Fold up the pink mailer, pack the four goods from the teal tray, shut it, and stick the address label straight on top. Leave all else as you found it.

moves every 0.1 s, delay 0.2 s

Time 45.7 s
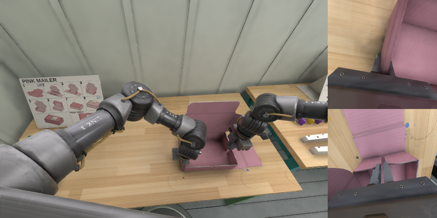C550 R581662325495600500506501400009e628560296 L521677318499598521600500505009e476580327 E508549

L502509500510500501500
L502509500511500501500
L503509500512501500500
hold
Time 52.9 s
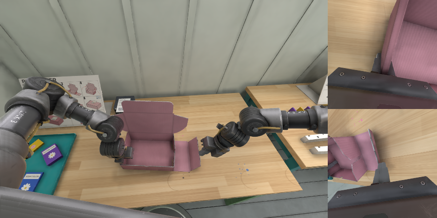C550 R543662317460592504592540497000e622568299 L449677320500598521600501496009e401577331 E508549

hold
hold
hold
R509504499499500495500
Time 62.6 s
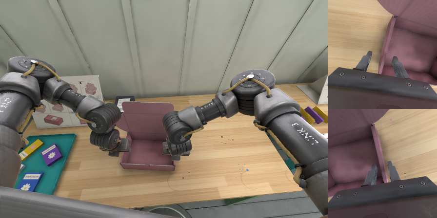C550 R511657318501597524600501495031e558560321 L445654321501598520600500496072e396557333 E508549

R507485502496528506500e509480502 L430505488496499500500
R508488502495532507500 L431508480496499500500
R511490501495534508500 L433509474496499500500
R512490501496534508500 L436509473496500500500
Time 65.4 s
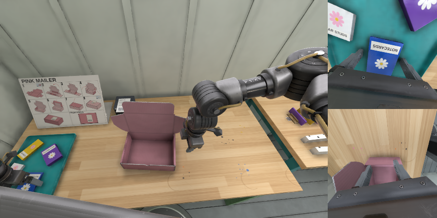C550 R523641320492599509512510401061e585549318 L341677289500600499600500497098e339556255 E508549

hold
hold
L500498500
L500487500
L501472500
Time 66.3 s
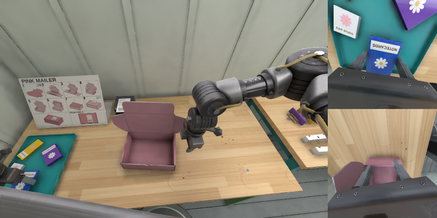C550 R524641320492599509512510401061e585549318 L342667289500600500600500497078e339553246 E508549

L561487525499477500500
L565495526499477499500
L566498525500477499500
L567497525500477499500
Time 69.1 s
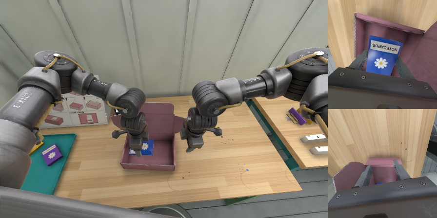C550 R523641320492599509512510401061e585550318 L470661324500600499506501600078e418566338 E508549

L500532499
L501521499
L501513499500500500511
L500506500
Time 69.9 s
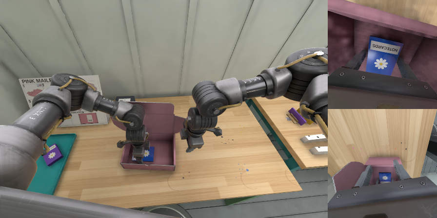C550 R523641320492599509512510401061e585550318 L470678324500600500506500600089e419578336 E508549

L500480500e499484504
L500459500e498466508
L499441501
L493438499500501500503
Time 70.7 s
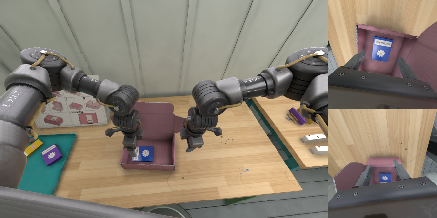C550 R523641320491599509512510401061e584549319 L462652324500600500510500599094e412558338 E508549

L430503498499514500500
L431504499500513501500
L431506499500512501500e438500451
L431509499500512501500e445499449
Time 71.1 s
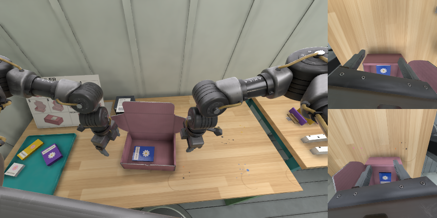C550 R523641320492599509512510401061e585549318 L434651324501600500530500595094e384554326 E508549

L430510499500511500500e450499445
L431511498500511500500
L431510498500511500500
L432510498500511501500
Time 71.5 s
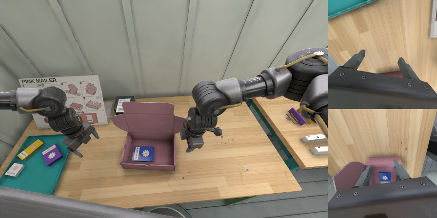C550 R523642320492599509512510401061e585550318 L402656324501600500547500588094e356555299 E508549

L432510499501511501500
L431510499501511501500
L433510498500511500500
L437509499500510500500
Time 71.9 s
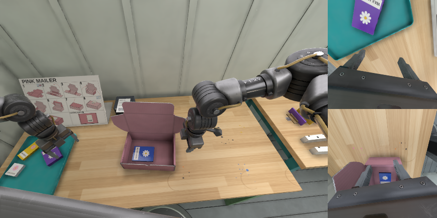C550 R523642320492599509512510401061e585550318 L373660323500600500560500580094e346556281 E508549

L450507499500508500500
L466505499501506501500
L483502500
L495500500500501501500
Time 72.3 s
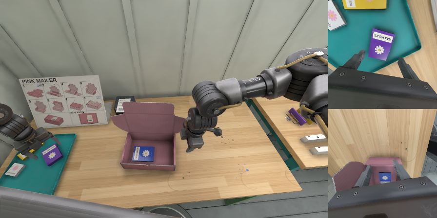C550 R523641320492599509512510401061e585550318 L353663323501600500569500573094e344557275 E508549

hold
hold
hold
hold
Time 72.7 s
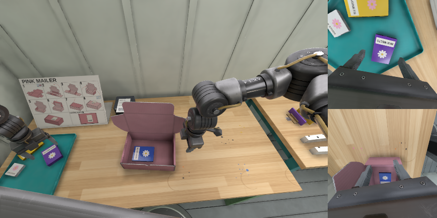C550 R523641320492599509512510401061e585550318 L350663323500600500570500571094e344557275 E508549

L501513501
L502526501500501500500
L501532501
L500529501
L500520500
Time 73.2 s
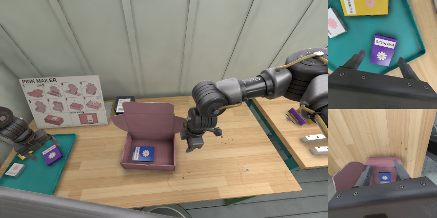C550 R523641320492599509512510401061e585550319 L351670323500600500571500571094e345560280 E508549

L500510499501500500463
L501503499
hold
hold
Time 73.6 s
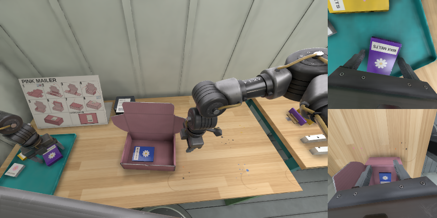C550 R523641320492599509512510401061e585550318 L351678323500600500571500571093e347562282 E508549

hold
hold
L500498500
L500486500
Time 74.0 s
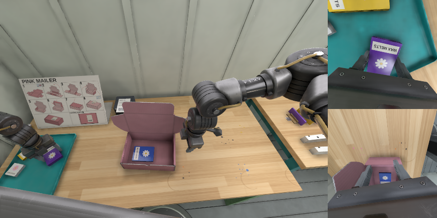C550 R523641320492599509512510401061e585550318 L351678323500600500571500571068e347562282 E508549

L501471500
L505454500
L512445500
L532454500499495500500
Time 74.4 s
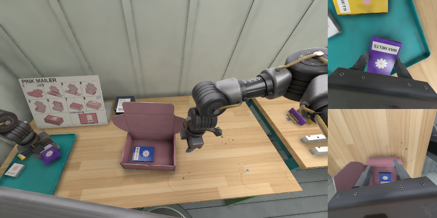C550 R523642320492599509512510401061e585550318 L351670323500600501571500571068e345560279 E508549

L552471500499489500500
L565485502499487500500
L569493502499487499500
L571497501499487499500e516499542
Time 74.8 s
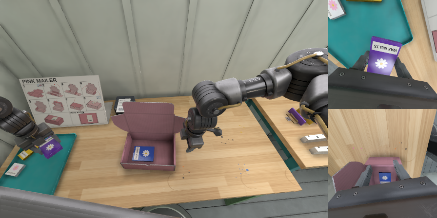C550 R523641320492599509512510401061e585550319 L366654324500600501563500577068e343556274 E508549

L571497501500487499500
L571496501500487500500
L571497500499487500500
L570497501499487500500
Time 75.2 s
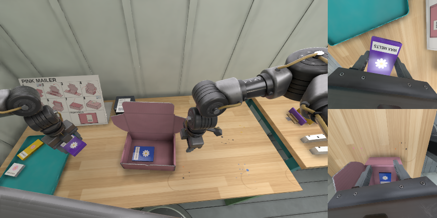C550 R523641320492599509512510401061e585549318 L398651324500600501546499589068e353556295 E508549

L569497501500487499500e548502555
L569498500500487499500e554502553
L570499500500487499500e564498552
L570501500500488500500e570495549
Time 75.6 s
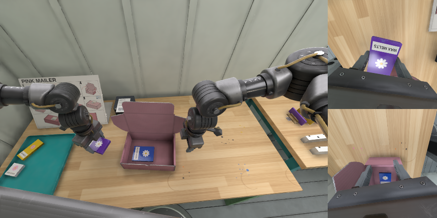C550 R523641320492599509512510401061e585549318 L424650324500600500531500595068e367557312 E508549

L569502501500489500500e572498541
L567503500500490500500e571505531
L563504500500491500500e565508523
L550503499500493499500e553505514
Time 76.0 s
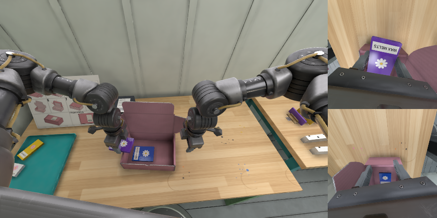C550 R523641320492599509512510401061e585549318 L455651324499600500513500599068e402557335 E508549

L534503499500495499500
L518501500
hold
hold
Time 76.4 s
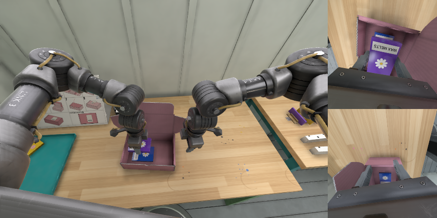C550 R523641320492599509512510401061e585550318 L471653324500600500505500600068e418559339 E508549

hold
hold
L500512500
L500526500
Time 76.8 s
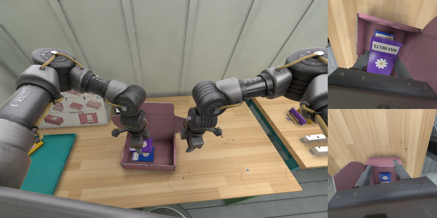C550 R523641320492599509512510401061e585550318 L471653324500600500506500600068e419559339 E508549

L500537499
L500540500
L499537500
L500528499
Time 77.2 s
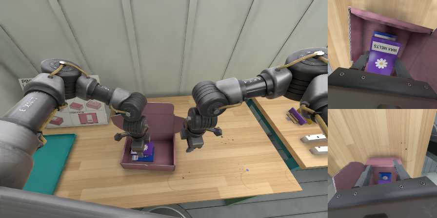C550 R523641320492599509512510401061e585550318 L471664324500600500506500600068e419566338 E508549

L500518499
L500511499500499500511
L500505500
L500501500500500500500
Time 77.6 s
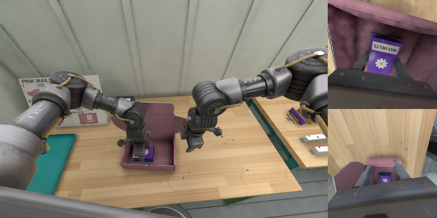C550 R523641320492599509512510401061e585550318 L471675324500600500505500600068e419577336 E508549

hold
L500500500
hold
hold
L500479500e499481505
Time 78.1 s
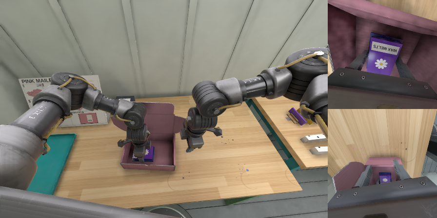C550 R523641320492599509512510401061e585550318 L471676324500600500505500600079e420577336 E508549

L499458500
L495441501
L487441500500498500500
L465457501500494500500
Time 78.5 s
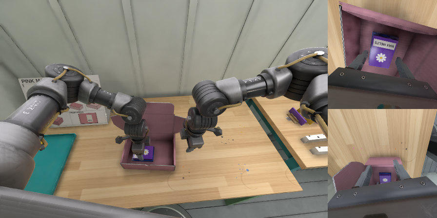C550 R523641320492599509512510401061e585549318 L470661324500600500505500600079e418566338 E508549

L442480501500490500500e441481483
L429495501499488500500e429489474
L427500501499487500497
L428501500500488501500
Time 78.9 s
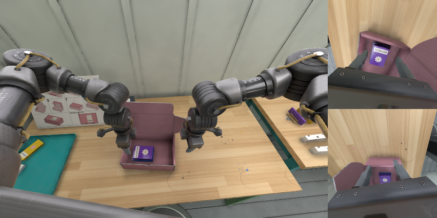C550 R523642320491599509512510401061e584550318 L454651324500600501495499600079e403558335 E508549

L431499501500488501500
L430501501500488501500
L430502502500488500500
L429504502500487500500e454496446
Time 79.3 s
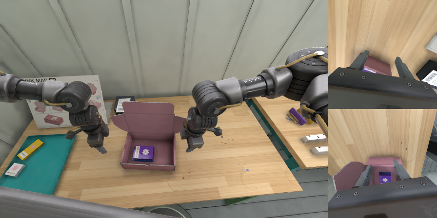C550 R523641320491599509512510401061e585549318 L421650325500600500476500597076e368555314 E508549

L430505503500485500500
L431506504500484501500
L430508504500484501500
L431509504500484501500
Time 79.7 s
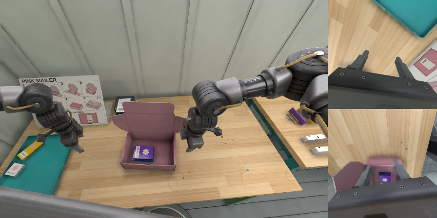C550 R523641320492599509512510401061e585550318 L396652327501600500459501591076e355554297 E508549

L430510505501483501500
L431510505501483501500
L430510505500483500500
L431510505500484500500
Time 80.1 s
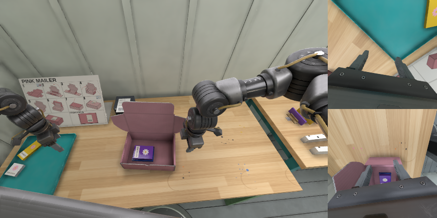C550 R523641320492599509512510401061e585550318 L363657329500600500436500577076e345556280 E508549

L432510505500484501500
L433510505500484501500e505503514
L437509506501485501500
L449506506501488501500
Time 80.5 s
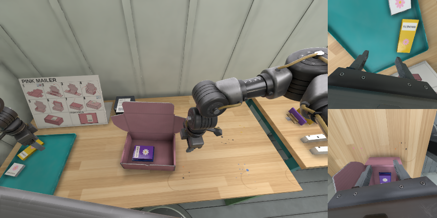C550 R523641320492599509512510401061e585549318 L335661330501600499420501560076e346558281 E508549

L465505503500491501500
L483503503500495501500
hold
hold
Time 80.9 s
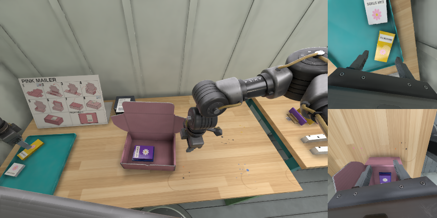C550 R523641320492599509512510401061e585549318 L319663332501600500413501549076e349560287 E508549

hold
hold
hold
L501513501500501500500
L502526501500502500500
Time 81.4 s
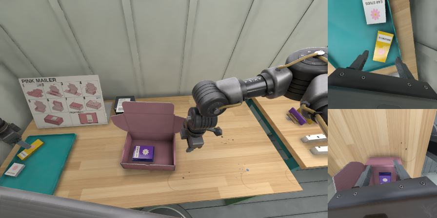C550 R523641320492599509512510401061e585549318 L319663332500600500413500549076e349561288 E508549

L502532501
L501530501
L501521501
L501510500501500500462
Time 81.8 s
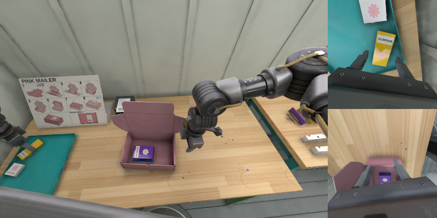C550 R523641320492599509512510401061e585549318 L319671333500600500414500550076e352566291 E508549

L500502500
hold
hold
hold
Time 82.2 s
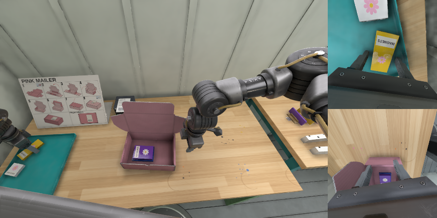C550 R523641320492599509512510401061e585549318 L319677333500600500414500551067e354570293 E508549

hold
L500498500
L500486500
L501470500
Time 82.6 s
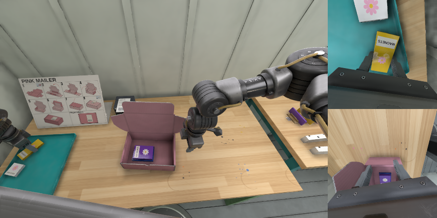C550 R523641320492599509512510401061e585549318 L319677333500600500414500551049e354570293 E508549

L506453500
L514443498499501500500
L535454496499509500500
L556471495499517500500
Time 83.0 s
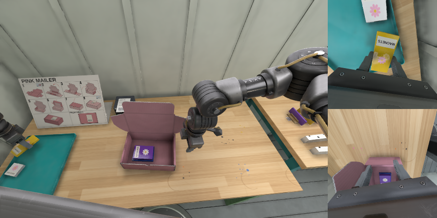C550 R523641320492599509512510401061e585549318 L321663333500600501414499550049e350563288 E508549

L567486495499520500500
L570493496500520499500e496495493
L573497495500520499500e500496502
L573497495500519499500e503497511
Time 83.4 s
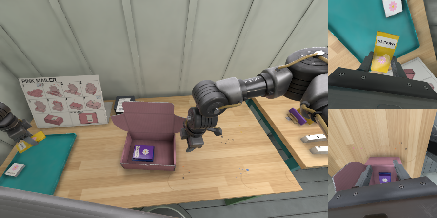C550 R523641320492599509512510401061e585549319 L343652331499600500427499568049e344555277 E508549

L574497494499520499500e506498519
L573497494499520499500e511499528
L573497494499520499500e515498535
L573498495499519499500e520496542
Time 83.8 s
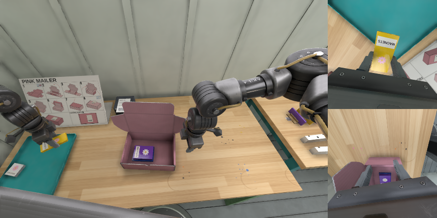C550 R523641320492599509512510401061e585550318 L376651328499600501452499588049e347554283 E508549

L572499496500518499500
L573499496500517499500
L571500496499514500500
L573501496499511500500e551503558
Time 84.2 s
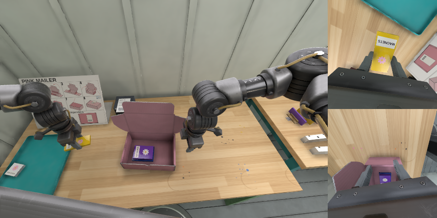C550 R523641320492599509512510401061e585549318 L402650326500600501473499596049e354553297 E508549

L572502497500508499500e559503554
L571502498500508499500
L571502498500508500500
L571502498500508500500
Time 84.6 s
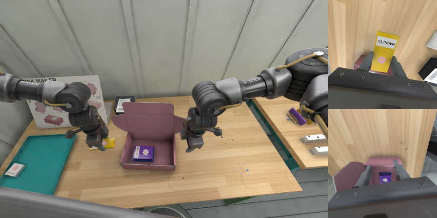C550 R523641320492599509512510401061e585549318 L435651325500600500490500599049e381555324 E508549

L569503498500508500500e572504531
L566503499500508499500
L552502499500506499500
L536501498500504499500
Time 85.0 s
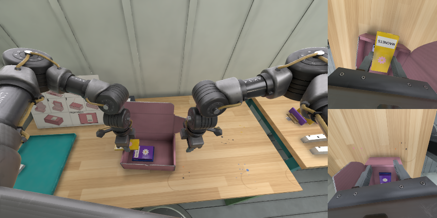C550 R523641320492599509512510401061e585549318 L460652324499600500500500600049e404557335 E508549

L518500499
L505500500500501500500
hold
hold
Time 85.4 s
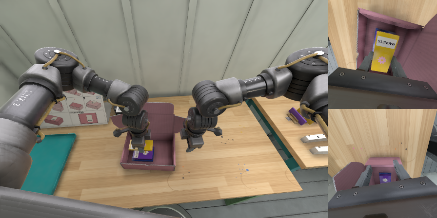C550 R523641320492599509512510401061e585549318 L473653324500600500505500600049e421558339 E508549

hold
L500515500
L500531500
L500540499
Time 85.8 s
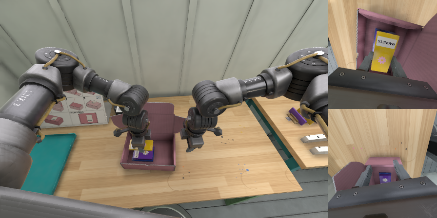C550 R523641320492599509512510401061e585549318 L473653324500600500505500600049e421558339 E508549

L500537500e503527496
L500527500e502518497
L500516500501500500511
L500507499
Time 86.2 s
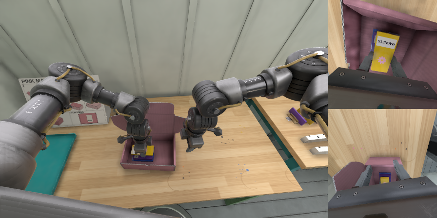C550 R523641320492599509512510401061e585550318 L473668324500600500505500600049e422569338 E508549

hold
L500501500
hold
hold
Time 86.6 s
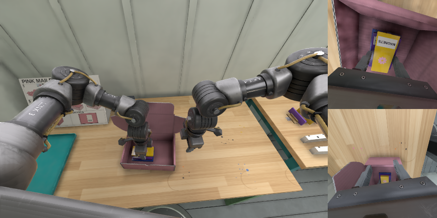C550 R523641320492599509512510401061e585550318 L473671324500600500505500600060e422572338 E508549

hold
L500479500
L498458500500500500504
L486448501
L471453500500501500508e466461498
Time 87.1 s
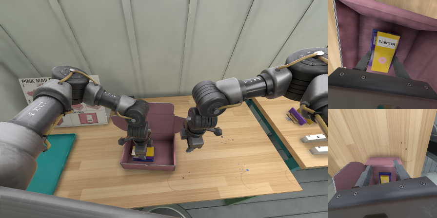C550 R523641320492599509512510401061e585550318 L473669323500600500505500600060e422571338 E508549

L450470500500502500500e447470490
L436489499499502500507
L428500498499503500500
L427502497
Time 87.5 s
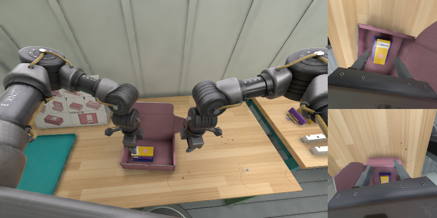C550 R523641320491599509512510401061e585549319 L458650324500600501507499600078e401555335 E508549

L428503494500502500500
L430504492500502501500e434498451
L430506490500502501500e440499445
L430507489e445499440
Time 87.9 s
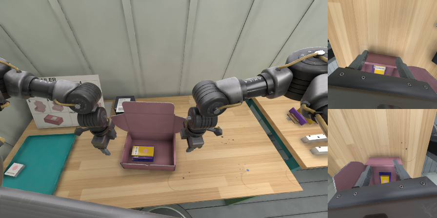C550 R523641320492599509512510401061e585549318 L429651322501600500510500599079e372555317 E508549

L429508488500501500500
L430507488500502500500
L431507487
L432507488500501501500
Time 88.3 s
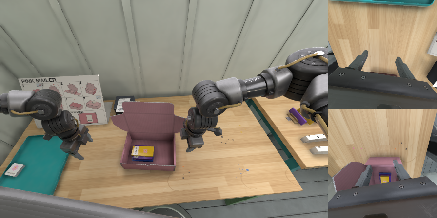C550 R523641320492599509512510401061e585549318 L400654318501600500512500599079e350555291 E508549

L432507488500502501500
L431507489
L431507488
L430507488500501500500
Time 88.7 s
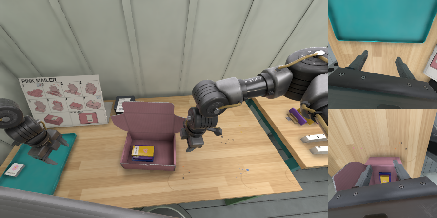C550 R523641320492599509512510401061e585549318 L371657314500600500515500599079e342556268 E508549

L431507489501502500500
L430508488501502501500
L433507489500502501500
L437507490
